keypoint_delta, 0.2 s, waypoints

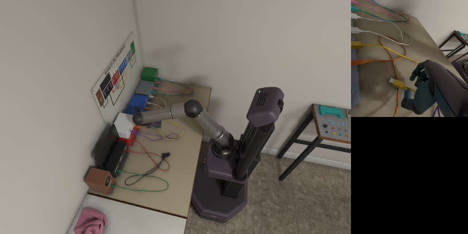R -150 1192 886, -8 99 13, 85 0 52, 13, tips 17 27 106, 17 67 108, 7 43 74, -10 40 66, -21 39 59. Base. Camera 1220, 0 78 63, 100 0 0

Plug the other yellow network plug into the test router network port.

R500500500496501498505501502t500500500i500499500m500500499r500500500l500501500 B500500500
